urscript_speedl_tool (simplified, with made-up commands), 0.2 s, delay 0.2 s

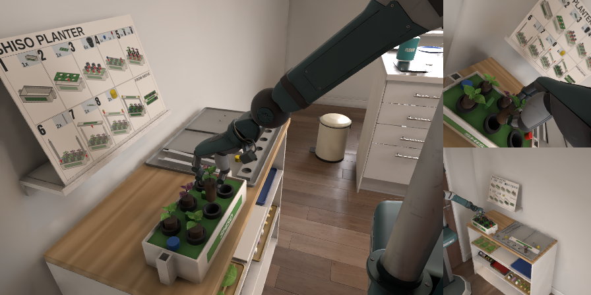R -41 411 550, -8 100 4, -90 -9 42, 21, tips 15 29 124, 21 65 126, 4 64 125. Base. Camera 1438, -2 51 86, 100 4 0

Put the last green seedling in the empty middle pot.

speedl(in_tool([0.007, -0.006, 0.016, 0.00, 0.00, 0.00]), a=5)
rq_move(239)
set_thumb([0.000, 0.000, 0.000])
set_index([0.000, 0.000, 0.000])
set_middle([0.000, 0.000, 0.000])
set_base([0.000, 0.000, 0.00])
